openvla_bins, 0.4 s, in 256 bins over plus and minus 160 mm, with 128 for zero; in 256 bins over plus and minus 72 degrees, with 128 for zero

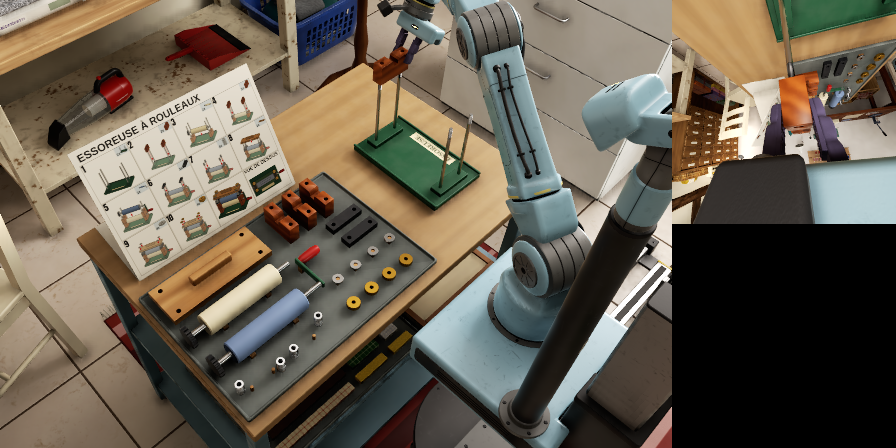R 140 -386 1487, -38 80 47, 68 58 -45, 25. Base. Camera 1168, 0 -62 -78

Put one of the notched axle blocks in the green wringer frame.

128 146 151 128 128 128 0 128 128 128
